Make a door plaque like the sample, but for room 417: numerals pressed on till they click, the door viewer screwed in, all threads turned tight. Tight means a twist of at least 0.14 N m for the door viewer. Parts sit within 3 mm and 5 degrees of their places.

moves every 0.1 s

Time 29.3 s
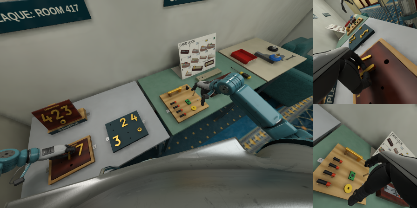C556 R563622348500600500475500597096t515488623i521606624m504606625e612587267 L380662277508600506417510446000t517466606i519445608m507455563e378576212

L500503498
L500504500
L500506501
L500506500
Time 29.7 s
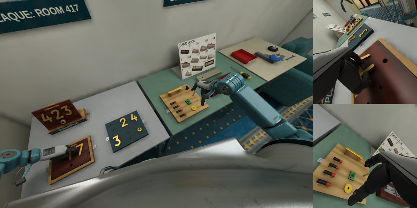C556 R563622348500600500475500597096t515488623i521606624m504606625e612587267 L380664276508600506417510446000t517466606i519445608m507455563e379577212

L500505500t502495498
L500500500
hold
hold
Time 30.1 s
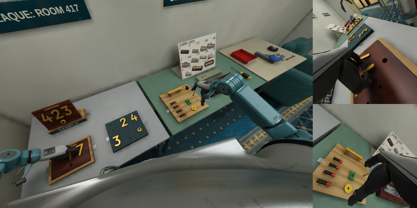C556 R563622348500600500475500597096t515488623i521606624m504606625e612587267 L380664276508600506417510446000t518466606i519445608m507455563e379577212

hold
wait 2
Lt500497499i500503498
L500499500t499500500i500501500
L500498500t500501500i500499500
